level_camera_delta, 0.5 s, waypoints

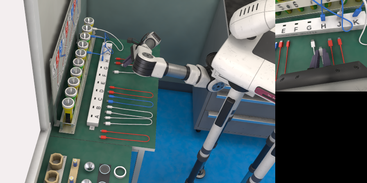R 105 1463 1480, -58 82 -5, -8 0 100, 11. Base. Camera 2285, 9 75 66, 99 -12 0

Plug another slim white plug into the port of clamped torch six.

R473425515502429498489 B500500500
